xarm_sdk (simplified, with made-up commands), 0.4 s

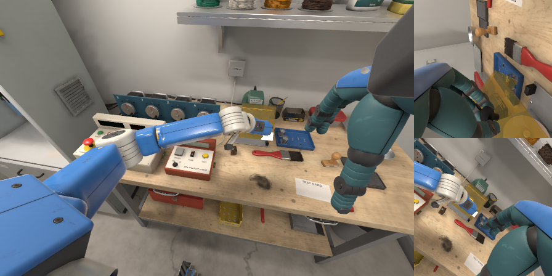R 293 -93 1336, 0 0 -100, 100 0 0, 96, tips 15 -12 123, 21 106 124, 4 106 125. L 665 -60 1058, 79 4 -61, -5 100 0, 8, tips 16 -33 124, 22 -60 125, 4 -52 125. Base. Camera 134 19 1492, 69 17 -70, 24 -97 0
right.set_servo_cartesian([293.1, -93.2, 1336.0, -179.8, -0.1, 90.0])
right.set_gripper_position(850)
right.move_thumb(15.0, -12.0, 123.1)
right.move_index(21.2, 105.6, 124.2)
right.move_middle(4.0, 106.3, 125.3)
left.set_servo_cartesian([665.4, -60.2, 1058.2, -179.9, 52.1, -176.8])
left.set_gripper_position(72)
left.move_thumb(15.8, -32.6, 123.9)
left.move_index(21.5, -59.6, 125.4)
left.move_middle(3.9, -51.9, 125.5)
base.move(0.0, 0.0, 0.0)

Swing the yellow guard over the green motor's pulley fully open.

right.set_servo_cartesian([292.3, -93.2, 1336.2, -179.8, -0.1, 90.0])
left.set_servo_cartesian([685.1, -59.9, 1131.7, -179.9, 50.1, -176.8])
left.set_gripper_position(0)
left.move_thumb(15.9, -49.6, 118.7)
left.move_index(20.2, -45.5, 120.5)
left.move_middle(4.5, -45.7, 122.4)
base.move(0.0, -0.2, 0.0)
